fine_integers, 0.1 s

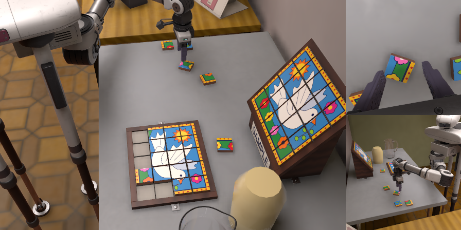R 631 -28 67, 1 2 -100, 24 97 2, 59. Base. Camera 89 -1083 960, 29 62 -73, 90 -43 -1
63101,-2819,6698,3832,31110,252,5925,0,0,0

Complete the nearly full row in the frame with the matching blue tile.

66622,2535,6298,3711,31166,163,5925,-9,-6,0
